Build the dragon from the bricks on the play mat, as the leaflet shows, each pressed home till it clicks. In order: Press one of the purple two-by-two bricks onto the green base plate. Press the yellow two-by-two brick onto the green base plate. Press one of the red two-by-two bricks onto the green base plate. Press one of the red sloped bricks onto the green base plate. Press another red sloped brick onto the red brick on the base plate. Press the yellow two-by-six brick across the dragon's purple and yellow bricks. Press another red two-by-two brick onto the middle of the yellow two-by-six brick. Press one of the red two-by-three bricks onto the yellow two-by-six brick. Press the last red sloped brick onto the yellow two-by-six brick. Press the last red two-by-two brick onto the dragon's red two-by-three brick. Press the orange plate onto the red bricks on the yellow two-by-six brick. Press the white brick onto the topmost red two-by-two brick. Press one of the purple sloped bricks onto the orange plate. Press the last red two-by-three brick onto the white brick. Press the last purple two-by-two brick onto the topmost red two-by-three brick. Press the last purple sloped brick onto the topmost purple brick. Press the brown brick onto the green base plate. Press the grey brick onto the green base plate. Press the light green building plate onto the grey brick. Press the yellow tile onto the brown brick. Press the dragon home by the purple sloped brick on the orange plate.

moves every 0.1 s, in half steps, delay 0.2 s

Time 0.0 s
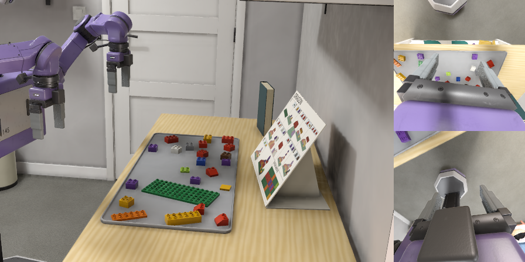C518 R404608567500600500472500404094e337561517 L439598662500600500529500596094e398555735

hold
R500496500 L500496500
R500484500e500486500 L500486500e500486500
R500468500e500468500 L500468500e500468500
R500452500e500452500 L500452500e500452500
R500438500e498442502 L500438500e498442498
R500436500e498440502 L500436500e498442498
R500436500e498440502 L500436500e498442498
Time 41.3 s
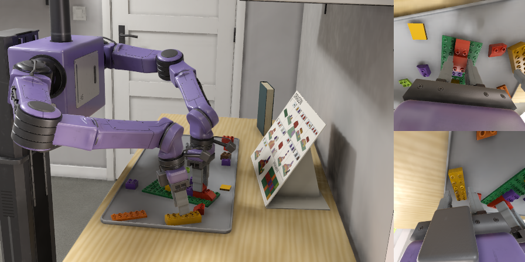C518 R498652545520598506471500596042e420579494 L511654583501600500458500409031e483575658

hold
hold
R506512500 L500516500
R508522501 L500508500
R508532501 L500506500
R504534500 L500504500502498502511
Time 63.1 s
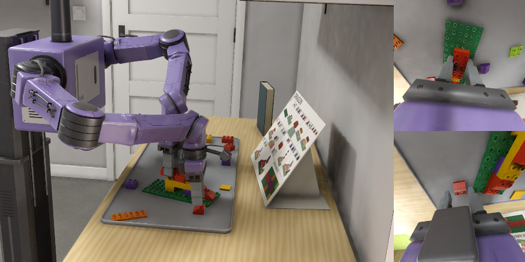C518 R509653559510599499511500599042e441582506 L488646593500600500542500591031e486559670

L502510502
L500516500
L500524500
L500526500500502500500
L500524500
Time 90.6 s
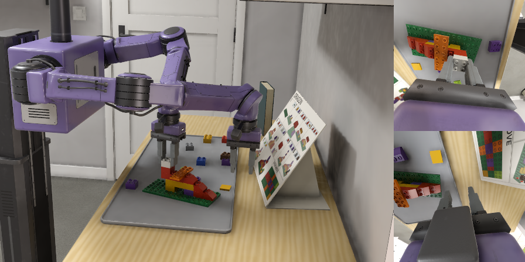C518 R541638579500600500598500483042e466571542 L485639595500600500410500543031e486557674

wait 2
L500516500
L500508500
L500506500
L500504500500500502511
hold
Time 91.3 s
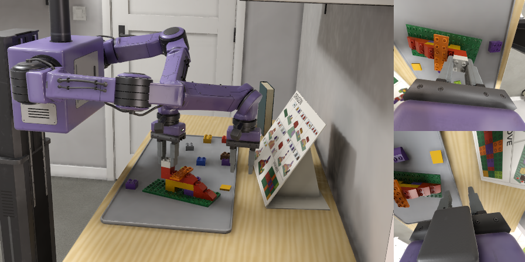C518 R540638579500600500598500483042e466571542 L485640595500600500410501543031e486557674

hold
hold
hold
L498498502
L500494502
L500480502
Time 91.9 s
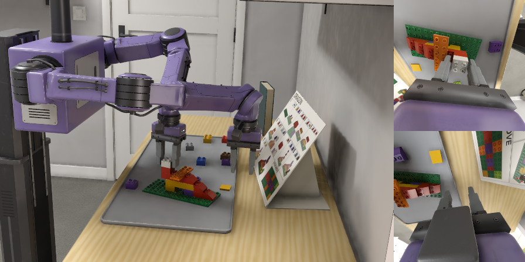C518 R541638579500600500598500483042e466571542 L486640595500600500410500543042e486558674

L504464506500498500500
L514454529500490500500
L527454558502480500500
L541464590502468500500
L550476608502458500500
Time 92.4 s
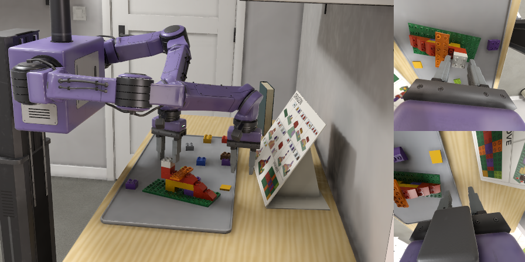C518 R541638579500600500598500483042e466571542 L486636596500600500409500542042e486555676

L555488619500454500500
L557496621500450500500
L555500621500450500500
L555504621502450500500
L555506621502450500500
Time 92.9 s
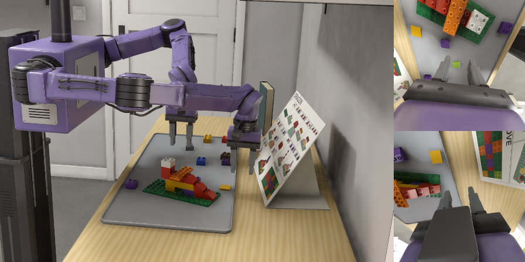C518 R541638579500600500598500483042e466571542 L496631617500600499401500515042e484552697

L556508623502450500500
L556510623502450500500
L557510621502450500500
L555514621502448500500
L555514621502448500500
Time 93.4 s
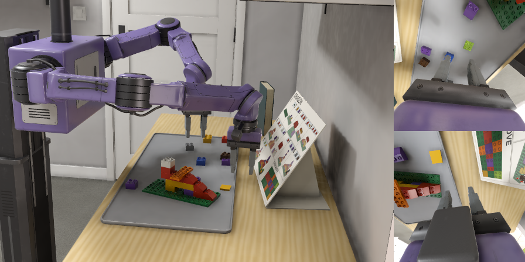C518 R541638579500600500598500483042e466571542 L507632642500600499402499480042e478553717

L555516621502450498500
L557518621502450498500
L557520621500450498500
L557522621500450500500
L555524621500450500500
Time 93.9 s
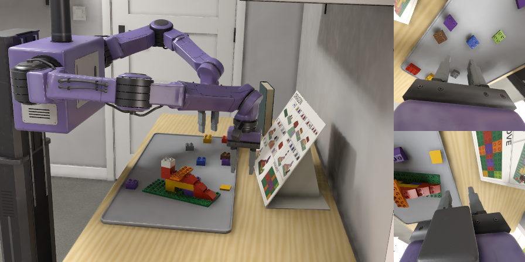C518 R541638579500600500598500483042e466571542 L519635666500600500416500447042e470556730

L555526619502450500500
L555530617502450500500
L553534617502450500500
L549540610502450498500
L546544602502448498500
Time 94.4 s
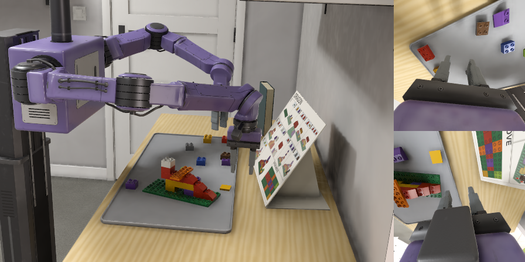C518 R541638579500600500598500483042e466571542 L530640691499600499440499420042e464560737

L538548583500448498500
L529548563500450498500
R500500500 L519544538500458498500
L510534521502468500500
L503522508
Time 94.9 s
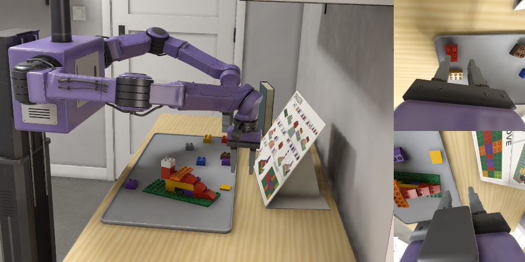C518 R541638579500600500598500483042e466571542 L539649710500600499472499404042e465565737

hold
hold
hold
hold
R487496513
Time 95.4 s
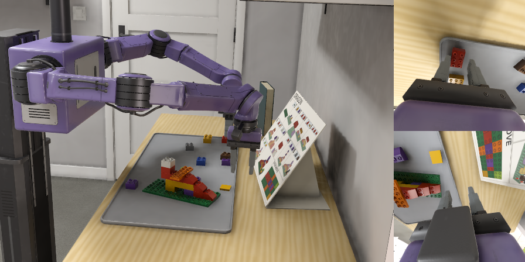C518 R541638579500600500598500483042e466571543 L540654713499600500486500401042e466567736

R472492526
R450488546
R431488563
R416494578500498500500e492476479
R405502587e495480488
R402514591e498490496 Le498506502
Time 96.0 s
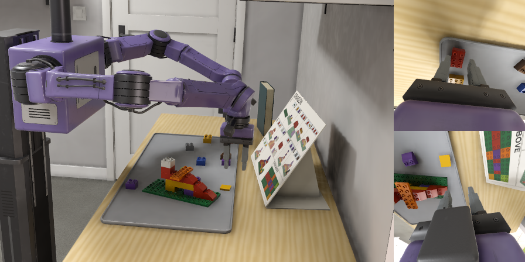C518 R534637585500600500598500483042e465568540 L540653713499600500486500401042e466567736

R402524593e502494506
R409542585e507508517
R420554576
R439564555
R459564537
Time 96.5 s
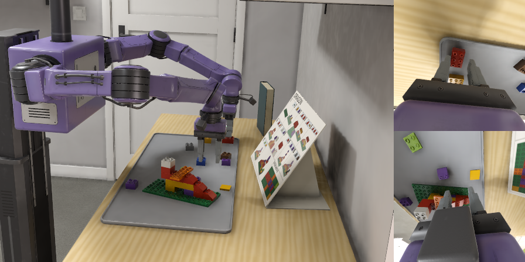C518 R515640603501600500599499484042e465566539 L540653713499600500486500401042e466568736

R476556520
R489542509
R496526504
hold
hold
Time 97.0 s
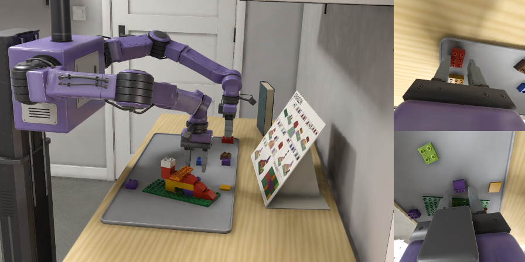C518 R507652611500600500599500483042e466570543 L540653713499600500486500401042e466568736

hold
hold
R502510498
R502520498e498518498
R502530498
R500534500
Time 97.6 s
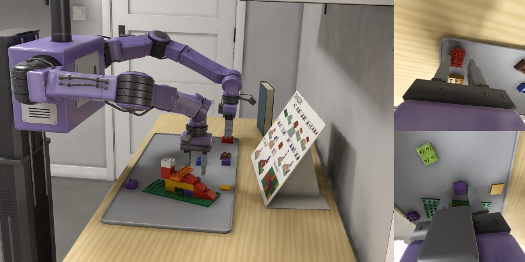C518 R507654611500600500599500483042e466571543 L540653713500600500486500401042e466568736

R502530500
R500522500
R500512500
R500506500500502500460
R500502500500502500460
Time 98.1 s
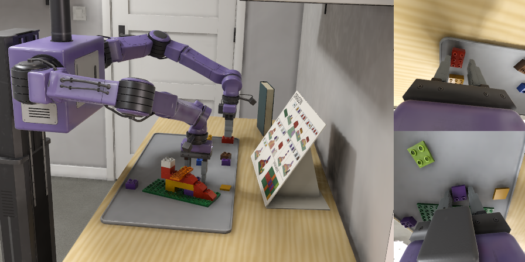C518 R507660611500600500599500484042e466575544 L540653713499600500486500401042e466568736

R500498500500500500462
hold
hold
R500492500
R500486498500502500500
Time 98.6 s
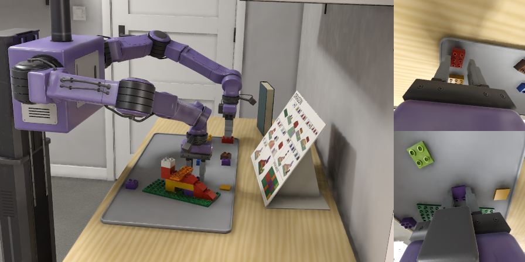C518 R507660611500600500599500483031e466575544 L540653713499600500486500401042e466568736

R502476496500510500500
R506470494500518500500
R511464491500530500500e497480492
R515460487500540500500
R517460483500546500500
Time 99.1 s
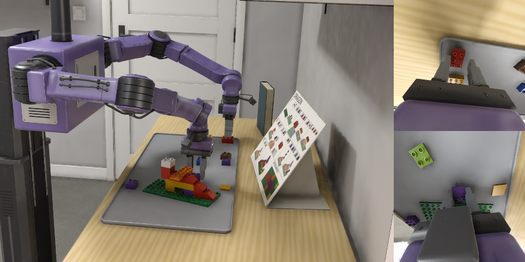C518 R508657611500600500597500477031e466573544 L540653713499600500486500401042e466568736

R520460480500550500500
R520462476500550500500
R518464473500550500500e495476488
R516468471500550500500
R515468467500550500500
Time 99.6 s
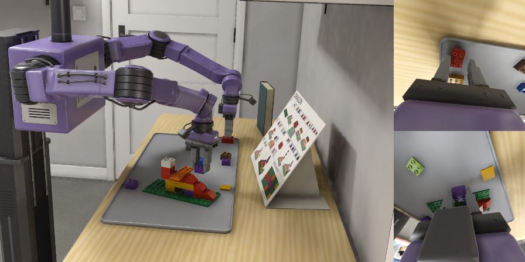C518 R511648607500600500585500447031e466567542 L540653713500600500486500401042e466568736

R513470465500550500500
R511472463500550500500
R507474462500550502500
R501476460500550502500e486476475
R493478459500548500500e484476471
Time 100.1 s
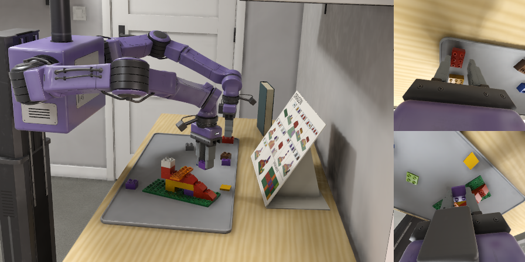C518 R514642600500600500561500421031e464561539 L540653713499600500486500401042e466568736

R485480461500548500500e481476466
R475484464500548500500e480474468
R468488467500550500500
R462492475500550500500
R457496481500550502500
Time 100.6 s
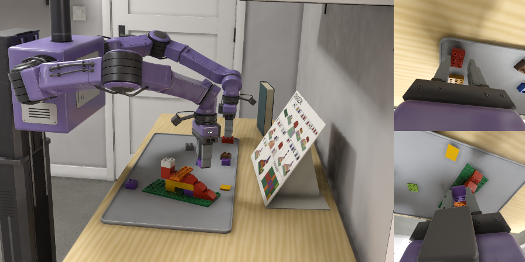C518 R512638592500600500530500405031e461556533 L540653713499600500486500401042e466568736

R455498486500550502500
R452502492500550502500e483476485
R454508496500550500500e485480487
R458510499500548500500e489482493
R464512501500548500500e492482499
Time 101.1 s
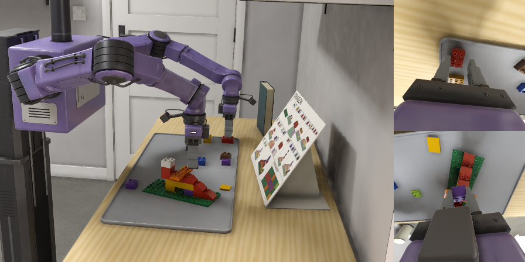C518 R503638589500600500495500400031e456550528 L540653713499600500486500401042e466568736

R472510504500548502500e496482506
R480510504500542502500e499486508
R488508505500532500500e500490506
R492506503500518500500
hold
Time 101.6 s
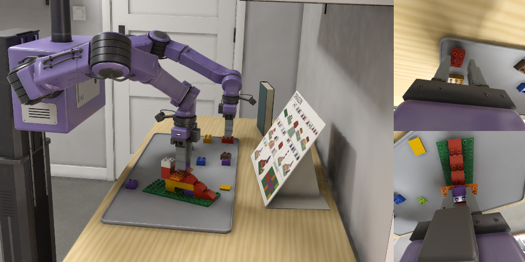C518 R497640589500600500465500406031e455546528 L540653713499600500486500401042e466568736

hold
R500500500500502500500
hold
hold
hold
hold
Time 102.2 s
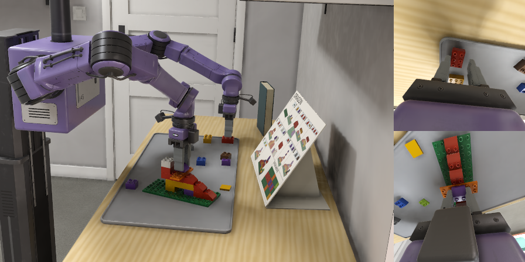C518 R496641590500600500457500410031e455545528 L540653713499600500486500401042e466568736

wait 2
R498502500
R496506502500498500500
R496510502
R498510502
hold
R502506500
R502510500
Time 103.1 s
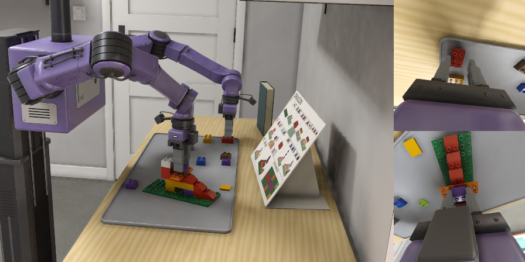C518 R496642590500600500458500409031e455546529 L540653713499600500486500401042e466568736

R500518500
R500524500
R500528500
hold
hold
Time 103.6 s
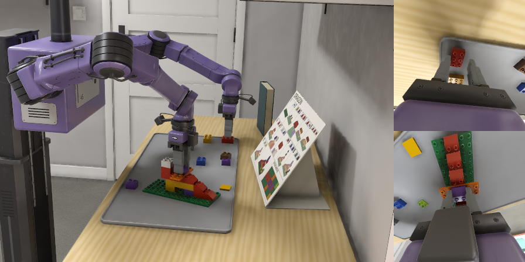C518 R496643590500600500458500409031e456546529 L540653713500600500486500401042e466568736

hold
R500516498 L510512503
R500508498 L514522505
R500504498 L515532507
R500504500500500500511 L512536505
R500502500 L506530502
